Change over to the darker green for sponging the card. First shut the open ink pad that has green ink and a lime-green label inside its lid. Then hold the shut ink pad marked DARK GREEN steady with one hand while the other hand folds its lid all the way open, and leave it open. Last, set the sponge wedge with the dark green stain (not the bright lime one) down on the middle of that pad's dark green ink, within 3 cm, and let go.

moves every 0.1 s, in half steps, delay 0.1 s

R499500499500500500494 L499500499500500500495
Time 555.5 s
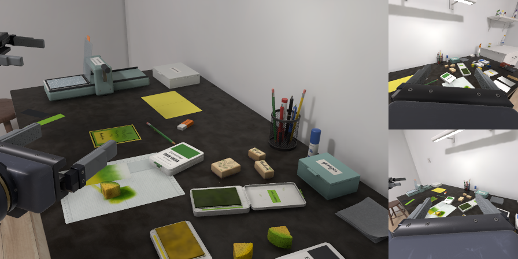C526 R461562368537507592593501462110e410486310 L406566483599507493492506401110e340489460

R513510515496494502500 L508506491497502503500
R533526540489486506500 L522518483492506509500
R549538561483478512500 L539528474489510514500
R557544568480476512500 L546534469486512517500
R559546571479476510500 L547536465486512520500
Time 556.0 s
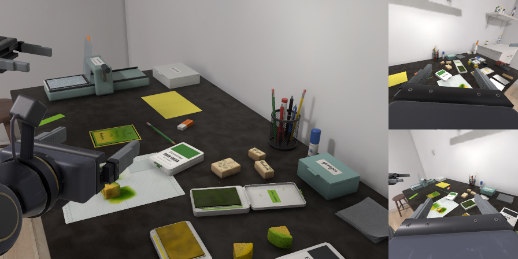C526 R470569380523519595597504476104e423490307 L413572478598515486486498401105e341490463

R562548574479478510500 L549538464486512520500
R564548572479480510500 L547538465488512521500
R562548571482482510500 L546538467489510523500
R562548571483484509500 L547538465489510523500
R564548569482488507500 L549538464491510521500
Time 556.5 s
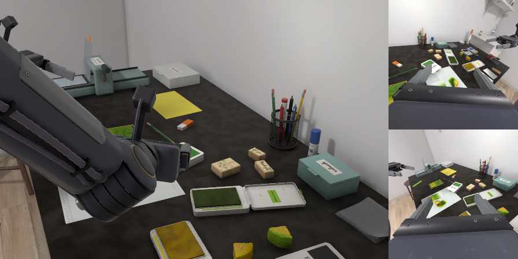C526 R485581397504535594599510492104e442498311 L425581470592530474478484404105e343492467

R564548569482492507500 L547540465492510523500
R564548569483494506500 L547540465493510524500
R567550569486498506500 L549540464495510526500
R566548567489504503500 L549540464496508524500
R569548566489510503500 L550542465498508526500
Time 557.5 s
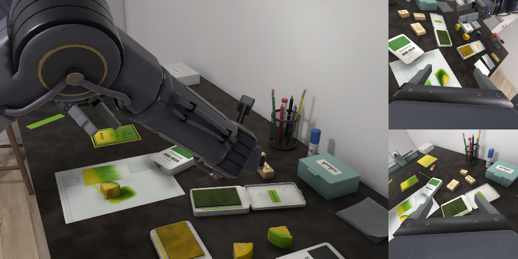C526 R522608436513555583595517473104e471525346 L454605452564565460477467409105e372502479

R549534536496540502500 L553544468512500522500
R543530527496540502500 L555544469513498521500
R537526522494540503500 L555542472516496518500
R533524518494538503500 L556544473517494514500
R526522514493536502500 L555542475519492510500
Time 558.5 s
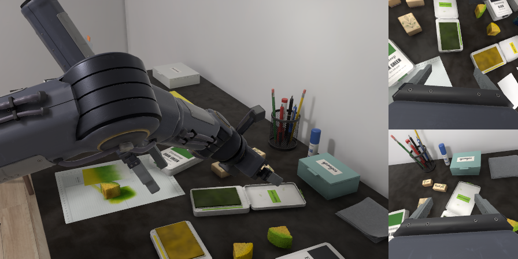C526 R539622446556567549555515418104e477544355 L484628440555583492495494400105e410514460

R510514501487534507500 L535522495512484481500
R510514498487534507500 L532514498509486479500
R507512496485534507500 L528510497507488476500
R506514494483534509500 L525508499504488476500
R503512494486530509500 L518506501501488479500
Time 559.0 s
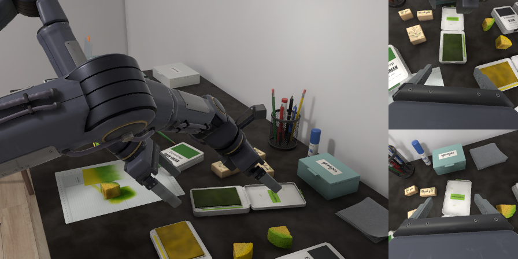C526 R542626445562574524529507404104e474547366 L492632439568573505506501400105e414529471

R501510493487526507500 L514504500500490480500
R500506494490520504500 L507502498500494486500
hold
hold
R497496497500500500500
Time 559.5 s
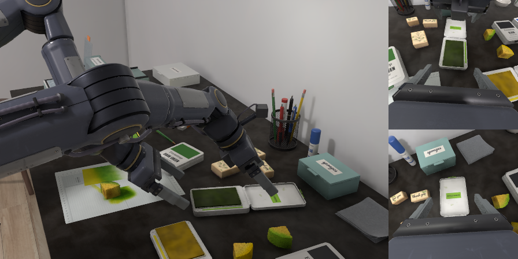C526 R542628445561579507512500401104e471553376 L495633439576565510512500401105e416539475

hold
hold
hold
hold
R510518501 L516510501
R520540502 L535524504
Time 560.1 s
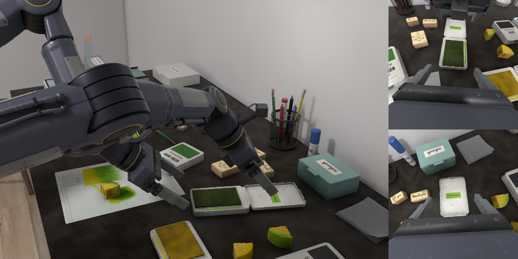C526 R542628445561579507512500401104e471553376 L495633439576565510512500401105e416539475

R520550502 L543532505
R516542501 L535528504
R510530501 L526520502
R506522500 L517516502
R501510499 L507508501
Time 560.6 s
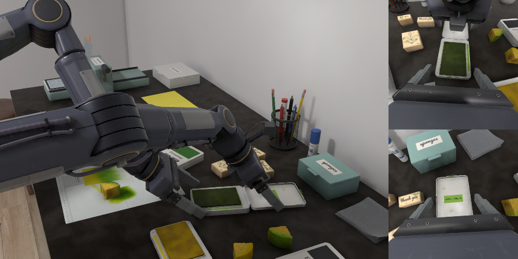C526 R547640445561579507512500401104e469565380 L505640440576565510512500401105e420546473

R499504499500498500500
hold
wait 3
R497496497
R496494499
hold
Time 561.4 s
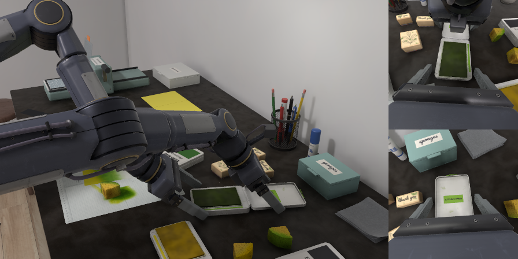C526 R547641446561579508513500401104e469566381 L505641441576565510512500401105e421547472

hold
R497498497
hold
R497498497500500500484 L499498499500498500481
R499498499
hold
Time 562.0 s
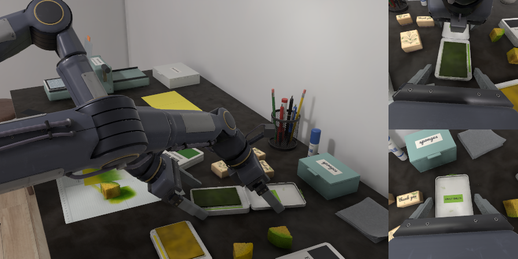C526 R547640445561579508513500401104e469566380 L505641441576565510513500401105e421547472

hold
hold
R497498497501500499497 L500498500
hold
L500498500500500500497
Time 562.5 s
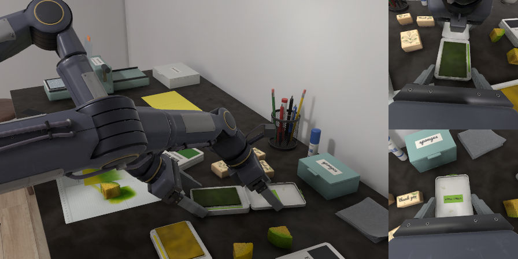C526 R547640445561579508512500401088e469566380 L505641440576565510513500401089e421547472

R496488499500500503496 L500498500499500499497
R493472499499500507509 L500498500499500499497
R482450499499498513500 L499500501500500500500
R465434496498498520500 L500500500501500501506
R443436493498500523500
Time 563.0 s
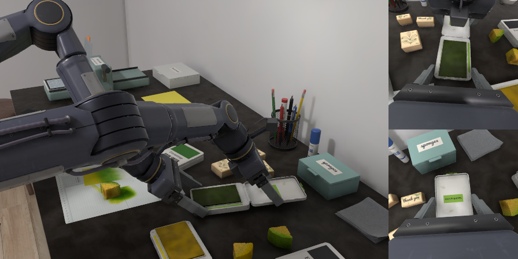C526 R547635445558581507512500401089e470563379 L505641440576564509513500401089e421547473

R419448492498498520500 L503502503
R413466489498500517500
R423488490499500513500
R447500491500500508500
R474500495
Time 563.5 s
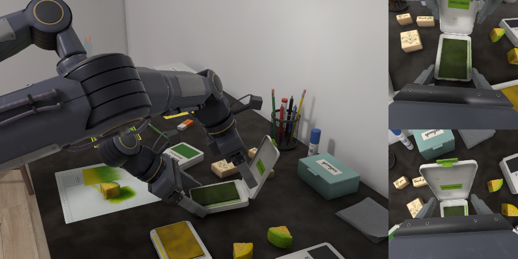C526 R529625443546589506513500401087e472547372 L505641441575565510513500401089e421547472

hold
hold
R499498499500500500515 L499498499
hold
hold
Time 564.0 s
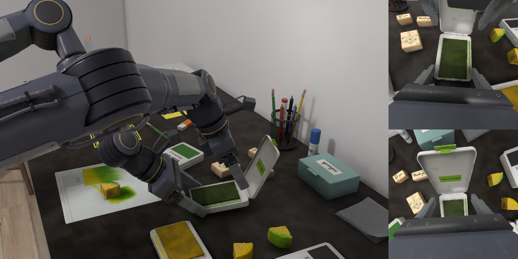C526 R526625443544590506513500401087e472546370 L505641441575565510513500401089e421547472

hold
R503494500
R521478504500500497500
R541464506501500496500
R553454509501500496500
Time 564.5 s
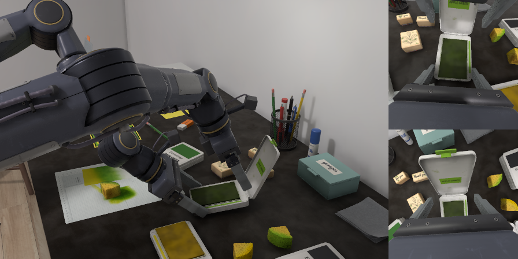C526 R530622443545589506513500401102e472547372 L505641441575565510513500401089e421547472

R552454506500500494500
R543462505
R531470505
R514484503
R504494498
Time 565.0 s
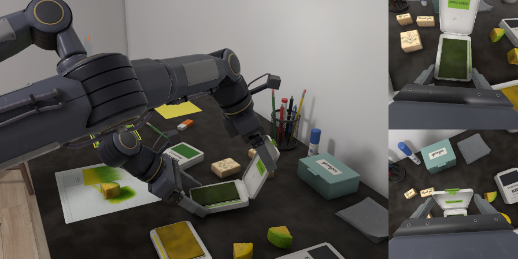C526 R541613445547588506513500401102e470550377 L505641441575565510513500401089e421547472

hold
hold
R496498499501500499485
hold
R499498499
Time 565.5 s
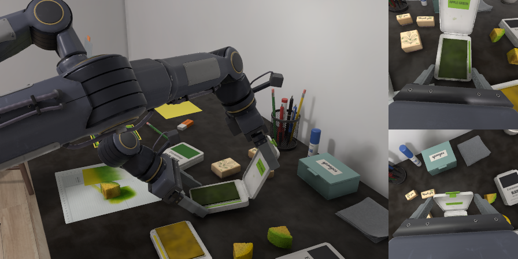C526 R541613445548588507513500401102e470550377 L505641441575565510513500401089e421547472

hold
hold
hold
R493498499
R477500498499500501500
R459506494499500504500
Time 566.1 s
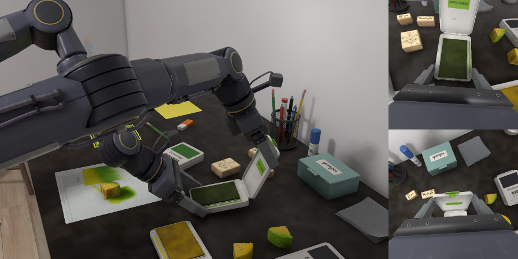C526 R541613445548587507513500401089e470548376 L505641441575565510513500401089e421547472

R442512491
R435514490500500506500
R435514493500500506500
R448510494500500506500 L500496500
R472506495
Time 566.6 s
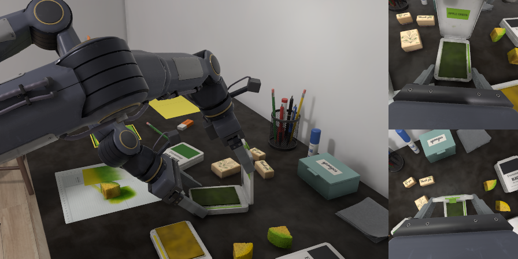C526 R526616443545589506513500401089e471541369 L505641441575565510513500401089e421547472

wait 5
L499496499
hold
hold
R499498499500500500509 L499496499501500499516
hold
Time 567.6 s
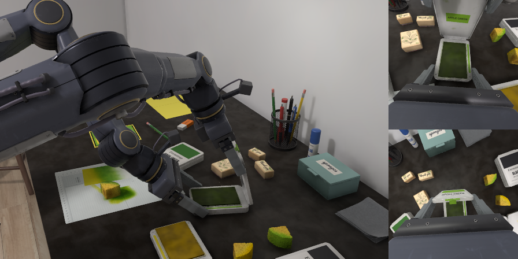C526 R524616443544590506513500401089e471541369 L505641441575565510513500401089e421547472

hold
hold
hold
hold
R503496500499500501500 L493496499
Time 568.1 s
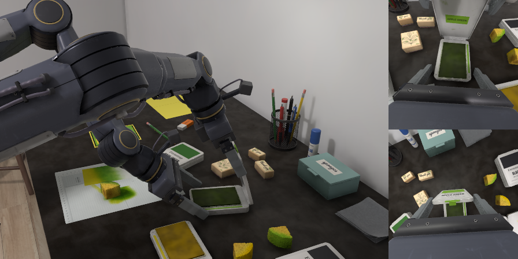C526 R524616443544590506513500401098e471541369 L506641441575565510513501401105e421547472

R520486502499502507500 L474482498499500499500
R534476505500502511500 L457466495
R543472505499500513500 L448460494
R540474502499500513500 L450464494500502500500
R521486501 L472478498
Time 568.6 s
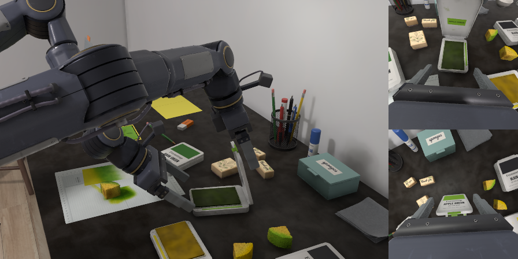C526 R532612444536593505512500401098e471546373 L497634439576564510513500401105e417541475

L489492500
R499498499500500500500 L499498499
hold
hold
R499498499500500500460 L487486507496492510500
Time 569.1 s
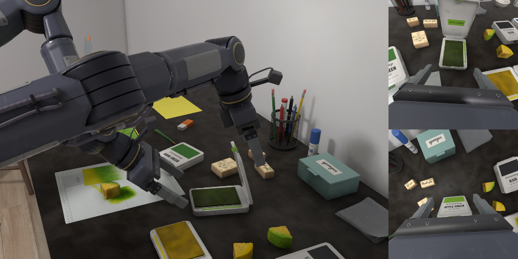C526 R534611444534594504512500401098e470549377 L494632439576564509512500401105e415539476

R499498499500500500460 L476472516491484521500
R496498499500500500460 L474466527489480526500
R494498497500500497500 L475470540488478527500
R479500496500500494500 L480474556486478529500
R459502494501500493460 L482476565486478529500
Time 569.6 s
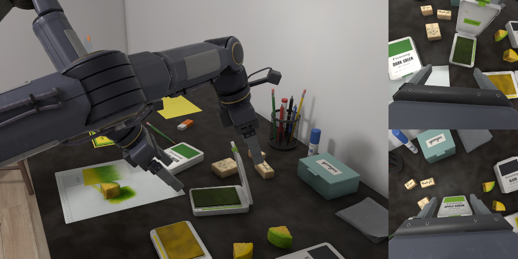C526 R532611444535593504512500401068e470547375 L489626449558581514530495405105e410521470

R436512491501500490472 L487482571488478527500
R422524489501500490500 L489488578488476527500
R419538489501500490500 L490496579486478529500
R425550489501500490500 L490500579486478529500
R435562493501500490500 L493506574486478529500
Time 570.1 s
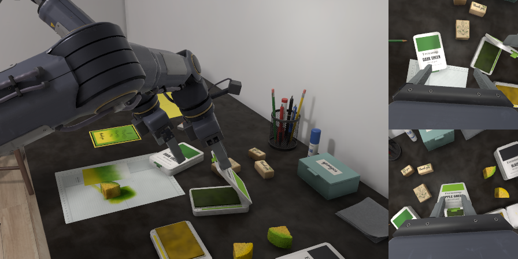C526 R514619442544590506512500401040e471537368 L486623469533593513550494414105e404523477

R448568494501500490500 L496510568486478529500
R462566494501500493500 L498516559486480529500
R474556495500500494500 L501520548488480527500
R487536499 L502522532489482523500
R493524499 L502520518490484519500
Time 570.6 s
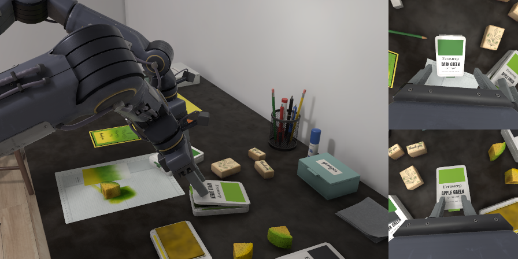C526 R505633441550587506512500401040e470539371 L486627483510599505565498424105e408534481

R497512497 L500512508
R498508496 L500502500500498503500
R499506499 L499496499501500501500
R499506499
R499504499
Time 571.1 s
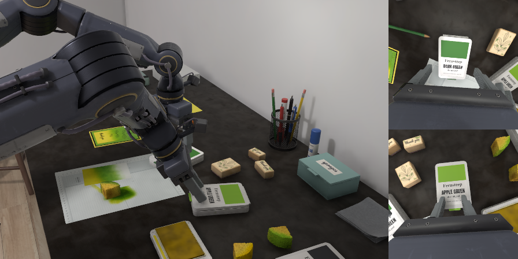C526 R505637441550587506512500401040e470542372 L486629485502600502569500428105e412541480

R499504499
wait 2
R496478502501492496540
R487456507504484490540
R467448523510476484540 L499498499
R444462538510470481540
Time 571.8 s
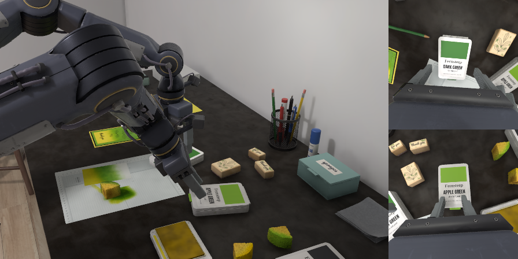C526 R504633442552585510518501402040e469538371 L487629485502600502569500428105e412541480

R425476552509468479540
R415488563509468479540
R411502567509468479539
R412510571509468479500
R427518571511466480500
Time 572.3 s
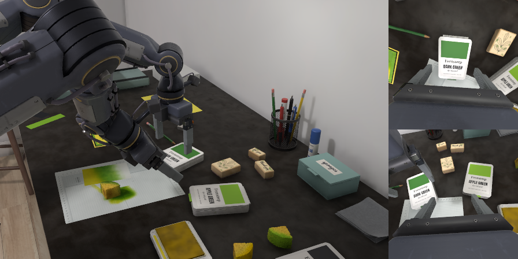C526 R483628457561571536548503412103e461534382 L487629485502600502569500428105e412541480

R445520566511468480500
R473518551508472483500
R491514541507476484500
R502508521504486490500
hold
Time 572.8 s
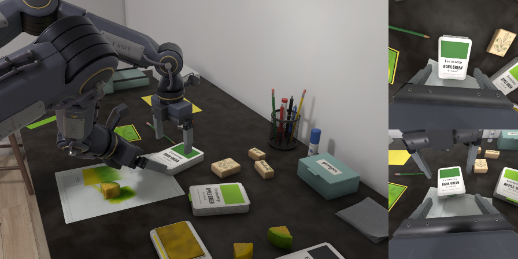C526 R473632472560559555567500426106e459541389 L487629485502600502569500428105e412541480

hold
hold
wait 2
R503498497
hold
hold
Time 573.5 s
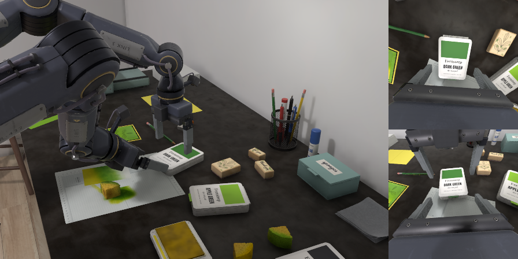C526 R474633472560557556569500428106e459542389 L487629485502600502569500428105e412541480

hold
R514508511500500500497 L499520499
R527516523 L499542499
R533520529 L500552500
R527514526 L500542500
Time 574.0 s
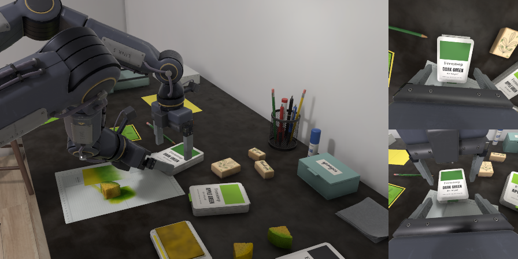C526 R478635476560557556569499428106e459545390 L487635485502600502569500428105e413544480

R520508519 L499532499
R516506515 L499524499
L499512499
R501500501
hold
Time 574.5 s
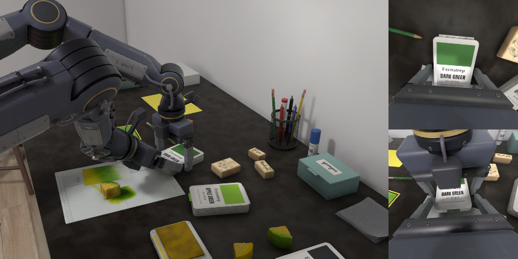C526 R482638480560557556569499428103e458549392 L487642485502600502569500428105e415549481

hold
hold
hold
R500498497501500501479 L499498499500500500481
hold
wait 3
